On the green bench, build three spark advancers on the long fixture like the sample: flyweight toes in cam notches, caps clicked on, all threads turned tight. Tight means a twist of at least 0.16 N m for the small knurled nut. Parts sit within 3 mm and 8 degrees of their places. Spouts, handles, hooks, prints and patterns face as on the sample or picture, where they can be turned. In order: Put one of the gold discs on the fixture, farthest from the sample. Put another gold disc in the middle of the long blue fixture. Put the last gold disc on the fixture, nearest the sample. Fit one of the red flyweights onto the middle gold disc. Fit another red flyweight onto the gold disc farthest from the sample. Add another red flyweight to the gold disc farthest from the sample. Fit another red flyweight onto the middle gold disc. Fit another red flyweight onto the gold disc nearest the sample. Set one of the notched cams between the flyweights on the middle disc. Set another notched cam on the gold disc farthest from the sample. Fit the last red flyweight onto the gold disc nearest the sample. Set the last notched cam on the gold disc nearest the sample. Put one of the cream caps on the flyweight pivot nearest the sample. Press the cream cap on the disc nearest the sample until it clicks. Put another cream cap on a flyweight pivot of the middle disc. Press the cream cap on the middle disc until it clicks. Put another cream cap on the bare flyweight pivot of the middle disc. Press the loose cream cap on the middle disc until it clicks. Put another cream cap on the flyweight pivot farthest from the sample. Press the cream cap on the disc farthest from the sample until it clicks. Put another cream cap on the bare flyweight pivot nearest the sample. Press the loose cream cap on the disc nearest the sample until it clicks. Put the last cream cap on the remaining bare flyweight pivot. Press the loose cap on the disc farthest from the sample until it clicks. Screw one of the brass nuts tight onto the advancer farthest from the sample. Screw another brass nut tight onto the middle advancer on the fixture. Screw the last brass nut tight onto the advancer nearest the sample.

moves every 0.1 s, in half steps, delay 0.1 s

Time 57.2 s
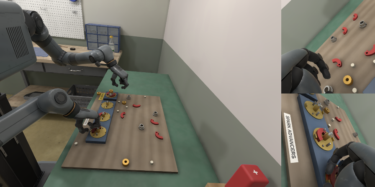C530 R454619365512599488573499568007t518530607i525562609m506544575r487540567e394573272 L478601438500600500403500524012t517474607i526434609m506456574r487459566e374577478

R502480500t500494500i501506500
R518468501500506500500
R539460502502514500500
R573466504503524503500
R604476504505534503500e557510543
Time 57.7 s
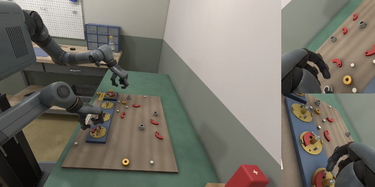C530 R460612365510599488578499562015t517524607i526568609m506544575r487540567e398573273 L478600438500600500403500524012t517474607i526434609m506456574r487459566e374577478

R620488505507540504500e561510554
R627496505508542502500e558510564
R629498505508544500500e557506568
R629502505508544500500e558500572
R629516505508544500500e557494576
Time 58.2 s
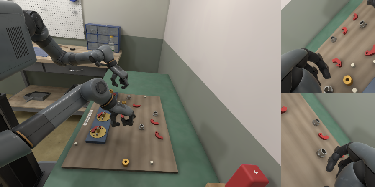C530 R494610367503600493596499528015t517524607i526568609m506544575r487540567e414575289 L478600438500600500403500524012t517474607i526434609m506456574r487459566e375577478

R629530505509544498500
R625540505507542496500
R612540505507538496500
R581532504505526497500
R551520501503516497500
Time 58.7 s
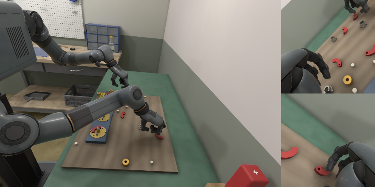C530 R527618368501600499599499490016t517524607i526568609m506544575r487540567e429571312 L478601438500600500403500524012t517474607i526434609m506456574r487459566e375577478

R523510498501508496500
hold
R500500500
R500500500
R500502500t500503500i500498500
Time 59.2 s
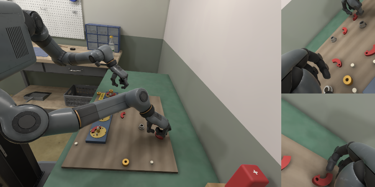C530 R531620368502600500599498485016t517524607i526568609m506544575r487540567e432569318 L478600438500600500403500524012t517474607i526434609m506456574r487459566e375577478

R500510500t500505500i500496500
R500518498i500496500
R500520498i500496500
R500518500t500502500i500496500
R500514502i500496500
